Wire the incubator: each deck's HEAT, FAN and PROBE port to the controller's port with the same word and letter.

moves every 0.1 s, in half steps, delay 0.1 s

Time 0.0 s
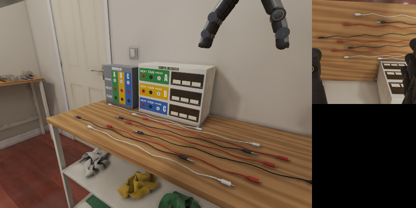C520 R556494361500600500414500552152t500408676i530590678m500590678r470590678e492333331

hold
Ri500503499r500503499
Ri500513494r500513494
Ri500520490r500520490
Ri500528483r500528483
Ri500522485r500522485
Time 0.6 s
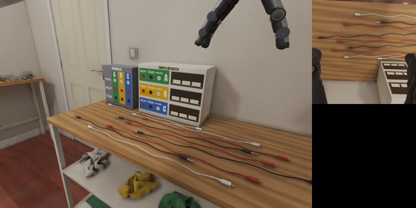C520 R556494361500600500414500552152t500408676i530605671m500590678r470605671e492333331

Ri500512491r500512491
Ri500506494r500506494
hold
hold
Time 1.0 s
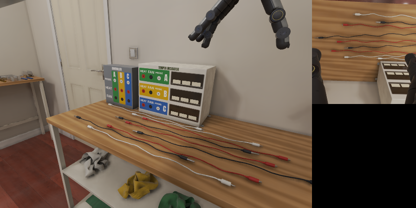C520 R556494361500600500414500552152t500407676i530621660m500590678r470621660e492333331

R492508509t500504500m500497500
R478522521t500507500m500493500
R470532533t500510500m500490500
R466534535499502498500t500511500m500490500
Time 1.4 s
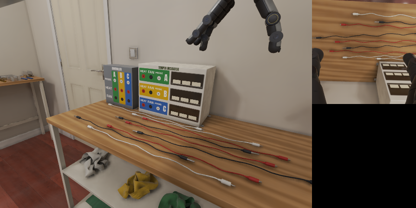C520 R553497363500600500414500552149t500413676i530619662m500585679r470619662e492334333

R465534534t500510499m500490499
R465534534500502500500t500508499m500490499
R468534534500504500500t500506499m500489499
R469534536t500506500m500489500
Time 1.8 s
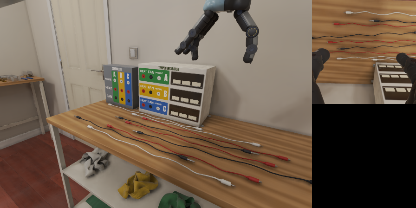C520 R546504371501600500415501553124t500424676i530619662m500571678r470619662e492337340

R466534535499502498500t500507500m500489500
R467534532500504497500t500508500m500489500
R467534532t500508500m500489500
R467534532499504498500t500509500m500489500
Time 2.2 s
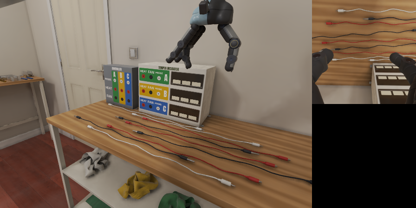C520 R540511378502600499417502556103t500431676i530619662m500558678r470619662e492340347

R468534534499504498500t500509500m500488498
R466534535499504498500t500509500m500488493
R466534535t500509500m500488488
R468534534499504498500t500509500m500489485e485524546
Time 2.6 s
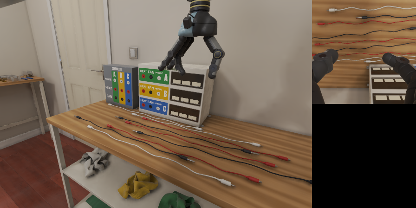C520 R533519385503600498418503558079t500441676i530619662m500543673r470619662e490344356

R468534534t500509500m500490489e482524549
R466534535499504498500t500509496m500490494
R468534534499504498500t500510491m500490498
R468534534499506498500t500511486m500490499
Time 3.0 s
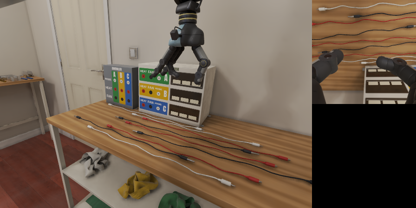C520 R526526392504600497420505560055t500451674i530619662m500530660r470619662e487350366

R468534534t500511485m500495500
R466534535500504497500t500511489m500495500
R467534532500504497500t500509494m500495500
R467534532499504498500t500507499m500496500
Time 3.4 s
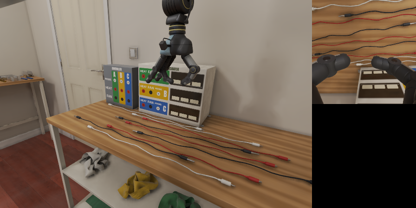C520 R519533399505600496422506563033t500466658i530619662m500522660r470619662e483355376

R468534534499504498500t500506501
R468534534500504500500t500506501
R468534534500504500500t500506500
R468534534499504498500t500505500
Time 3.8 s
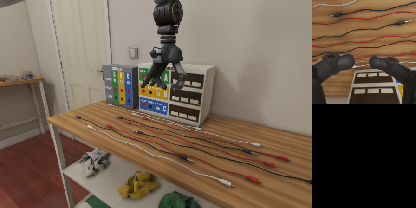C520 R512541406505600495424507565023t500473658i530619662m500519660r470619662e479362384

R468534534499504498500t500505500
R465534536499504498500t500500499m500499500
R465534534499504498500t500503498i500504497m500493497r500504497
R467534532499504498500t500501500i500506495m500500501r500506495
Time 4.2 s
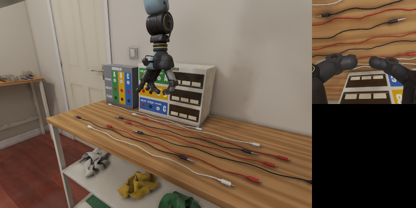C520 R505548414506600494427509567018t500477658i530619662m500518660r470619662e473369392

R468534534502504499500t500502500i500505496m500497499r500505496
R468534534502504499500t500502501i500503497m500503501r500503497e467534532
R470532533
R467534532499502498500
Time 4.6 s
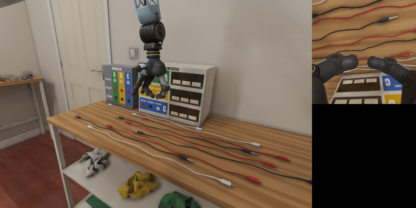C520 R499555421507600494429509570014t500479658i530624658m500516659r470624658e466376399

R466534535499502498500
R468534534499504498500
R468534534
R467534532
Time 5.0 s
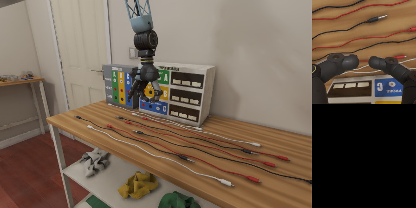C520 R492562428507599492430511571015t500479658i530625657m500518660r470625657e458384406

R468534534
R468534534
R471532532
R474526529
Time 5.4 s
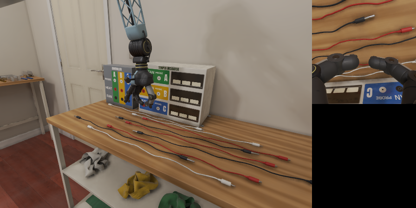C520 R485570435507599492431511571015t500479658i530625657m500518660r470625657e452391410

R483518518
hold
hold
hold
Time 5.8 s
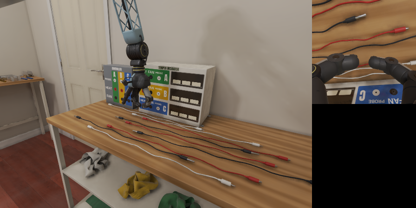C520 R482573438507599492431511571015t500479658i530625657m500518660r470625657e449396413

hold
R502506516501484502500
R504512529501464502500
R507514532503446500500
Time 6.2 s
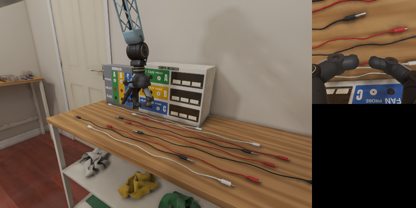C520 R482573440507600493425510566015t500479658i530625657m500518660r470625657e450396413

R508512527504438502500
R507510522505434504500
R506510521505432504500
R504510519505432504500
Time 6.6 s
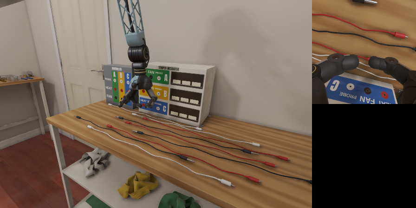C520 R484576446508600499404508526015t500479658i530625657m500518660r470625657e457398412

R503510520504434505500
R506510518502434506500e553508488
R506512518502434506500e553514488
R503514518501434504500e562520486
